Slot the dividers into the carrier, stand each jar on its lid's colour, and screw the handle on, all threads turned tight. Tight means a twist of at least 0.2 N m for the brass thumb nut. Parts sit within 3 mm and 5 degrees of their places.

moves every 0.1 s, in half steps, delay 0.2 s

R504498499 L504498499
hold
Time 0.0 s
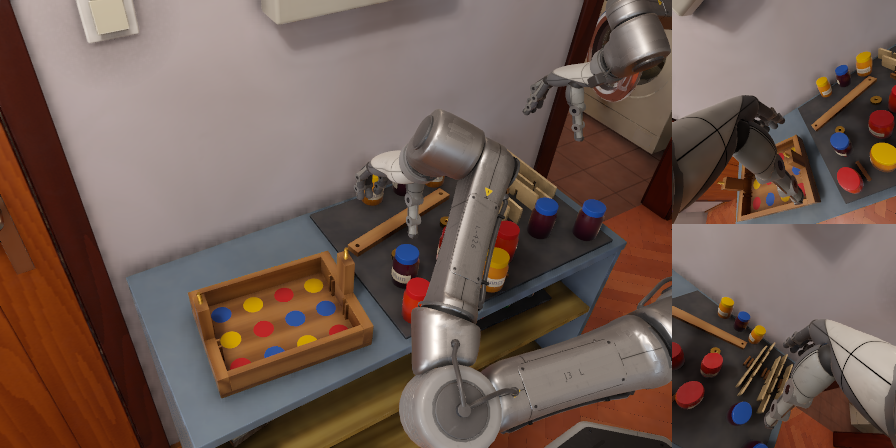C543 R613664503500600500446500584104t509490633i525612635m507613635r489613631e701622526 L528667439500600500554500416104t509510633i525388635m507387635r489387631e536661341

R503498500r500489501
Rr499455493
Ri501500500r499437468
Rr500448443
Rr500477450
hold
Rr501500492
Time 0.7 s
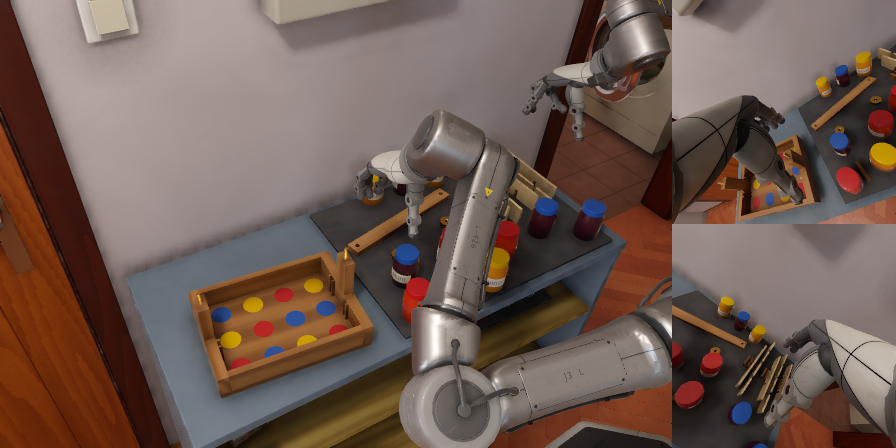C543 R613664503500600500446500584104t509490633i526612635m507613635r488547598e701622526 L528667439500600500554500416104t509510633i525388635m507387635r489387631e536661341

Rt500502501i500499500r501500498
R503502500t501506501i500496501m500496500
R503506503t501509501i500493500m500493500
R504506505t502510500i500491500m500490500
R504504502i500490500m500490500
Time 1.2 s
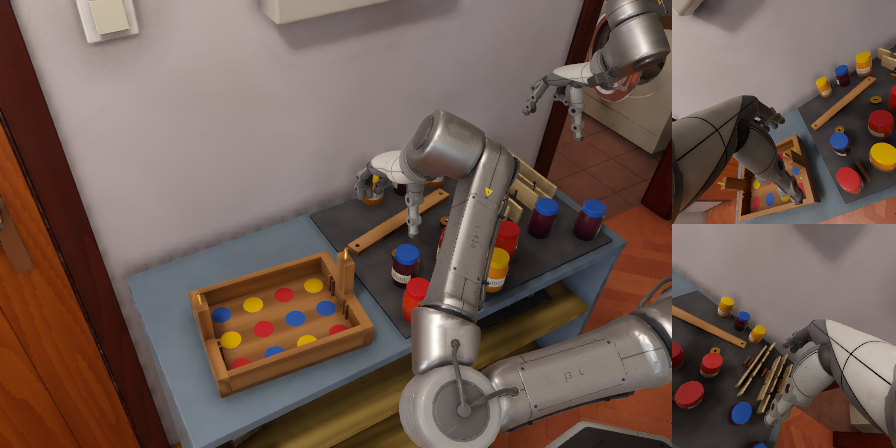C543 R613664503500600500446500584103t509492633i526610635m507612635r489543571e701622526 L528667439500600500554500416104t509510633i525388635m507387635r489387631e536661341

R504500499i500490500m500489500
Rt500502499i500490500m500489500
Rt501505500i500489500m500489500
Rt501509500i500489500m500489500
Rt502510500i500489500m500489500
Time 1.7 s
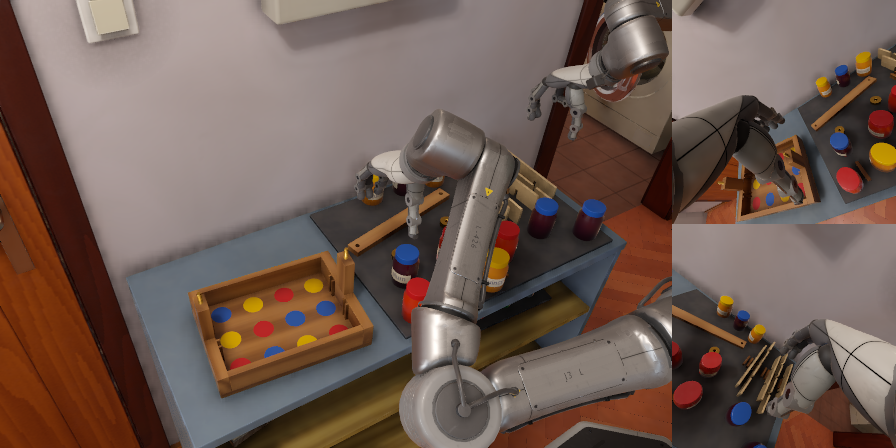C543 R613665504500600500446500584076t511502634i526594636m506595635r489543571e702623526 L528667439500600500554500416104t509510633i525388635m507387635r489387631e536661341

R506498498t502511500i500489500m500489500
Rt502511500i500489500m500489500
Rt502510500i500489500m500490500
Rt502510500i500494500m500490500
R503498500t502510500i500494500m500495500 L502498499
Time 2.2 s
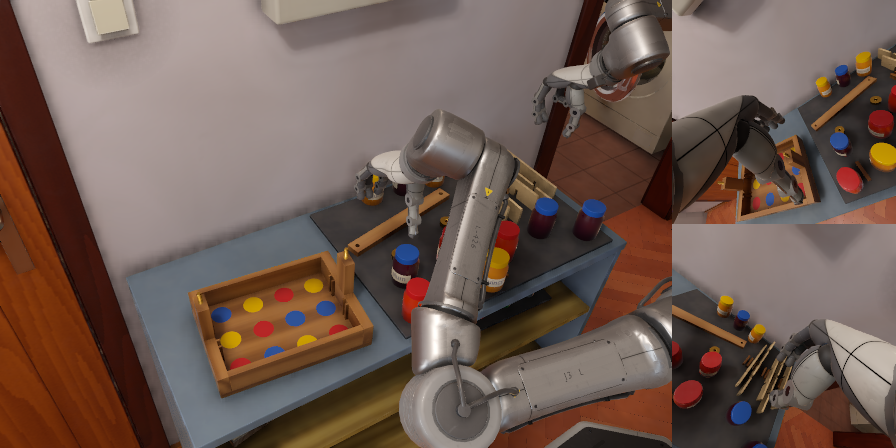C543 R613665504500600500446500584047t513516634i526578636m506579635r489543571e702623526 L528667439500600500554500416104t509510633i525388635m507387635r489387631e536661341

Rt502510500i500496500m500495500
Rt500502499i500497499m500497499 B500504501
Rt501513496i499491497m500491497r500500498 B501512502
Rt500500501i500499500m500499500r501500500 B501521504
Rt500500501r500500501 B502530506
